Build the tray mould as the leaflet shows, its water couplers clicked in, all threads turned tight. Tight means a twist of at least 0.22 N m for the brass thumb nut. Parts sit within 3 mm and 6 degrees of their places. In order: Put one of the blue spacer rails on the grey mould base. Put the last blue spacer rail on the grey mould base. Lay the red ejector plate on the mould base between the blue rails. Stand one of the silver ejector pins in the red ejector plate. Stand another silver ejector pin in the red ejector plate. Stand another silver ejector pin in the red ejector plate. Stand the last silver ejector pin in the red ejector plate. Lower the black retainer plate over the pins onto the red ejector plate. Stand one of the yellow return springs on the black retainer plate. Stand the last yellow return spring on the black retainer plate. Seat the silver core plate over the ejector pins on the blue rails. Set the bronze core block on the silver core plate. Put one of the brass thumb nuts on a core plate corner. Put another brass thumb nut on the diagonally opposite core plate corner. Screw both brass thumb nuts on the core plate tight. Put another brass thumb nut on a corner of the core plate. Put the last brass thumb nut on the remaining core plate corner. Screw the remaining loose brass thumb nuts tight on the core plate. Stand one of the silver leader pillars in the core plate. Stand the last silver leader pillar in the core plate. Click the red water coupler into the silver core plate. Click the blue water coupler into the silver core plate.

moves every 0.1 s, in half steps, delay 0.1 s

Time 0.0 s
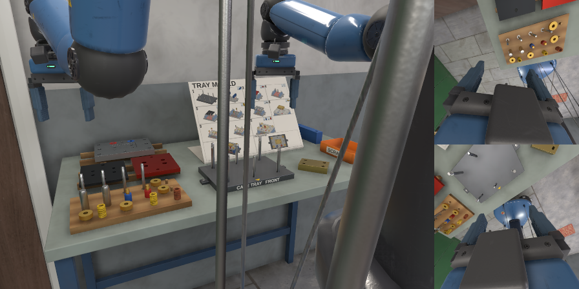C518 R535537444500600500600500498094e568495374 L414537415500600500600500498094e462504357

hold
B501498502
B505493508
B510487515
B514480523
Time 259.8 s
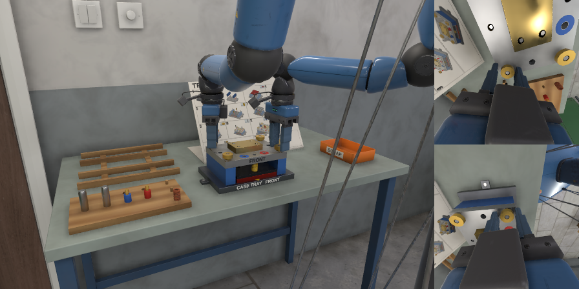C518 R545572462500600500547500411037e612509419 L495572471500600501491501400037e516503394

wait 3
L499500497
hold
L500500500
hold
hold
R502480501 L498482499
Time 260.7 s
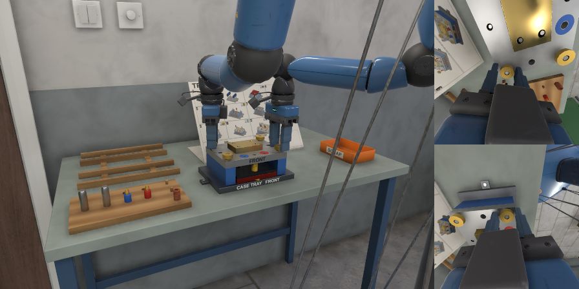C518 R545572462500600500546500411037e612509419 L495572471500600501491501400037e516503394

R510460503500496500500 L495466493
R532454511500486500500 L476466477500498500500
R555460520500478500500 L454474458500498500497
R571468528500472500500 L437484443500496500500
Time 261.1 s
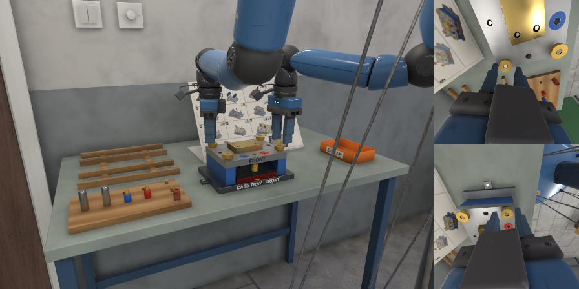C518 R548565463500600500551500414037e614509418 L492567469500600501491501400037e516504392

R578478531501466498500 L428492434
R579484534501464498500 L423496429497496501500
R579488534499466497500 L422498431497496501500
R580488532499466497500 L421500433499496502500
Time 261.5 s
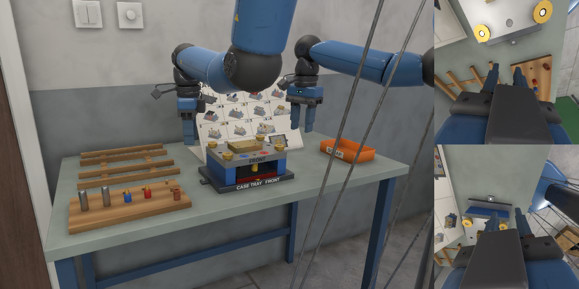C518 R564559469500600500570500428037e620509413 L477564455500600500494500400034e514506384

R582490533500466500500 L422502431499496502500
R582490533500466500500 L422500431499496502500
R582490533501464498500 L423498429500496500500
R581490535501464498500 L421500428500496500500
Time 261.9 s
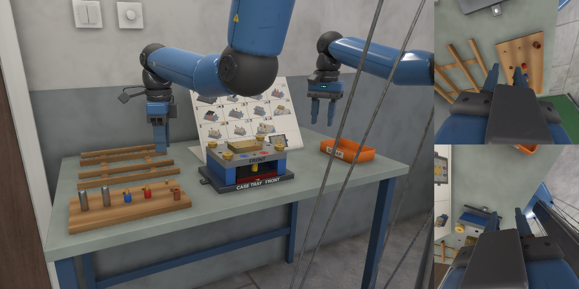C518 R582557477499600499586500449037e622509409 L459564440500600500497500400034e511507378

R579490534501466498500 L422502431499496502500
R579490534501466498500 L421504433499496502500
R581490535501466498500 L423508434499496502500
R581488535501466498500 L433518441
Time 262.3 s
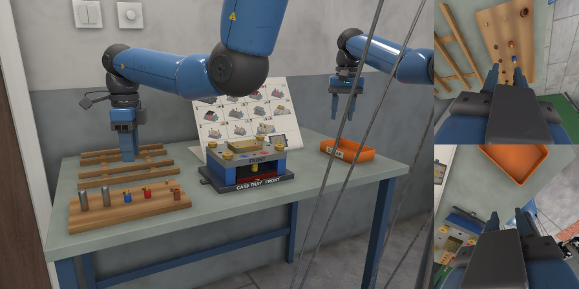C518 R600555484500600499596500473037e621509408 L442565424500600501500501400034e506506376

R576490532501468498500 L448526452498498499500
R563492526501474498500 L468532474
R546494520501480498500 L487534489499498502500
R523498511 L498520499
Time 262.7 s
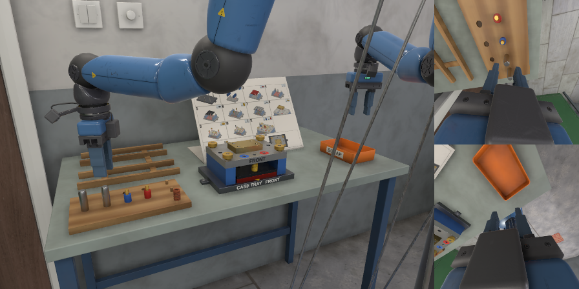C518 R616552490500600500600500496037e620509412 L431570414501600500502500400034e500505376

L502506501
R502500501500498500500
hold
hold
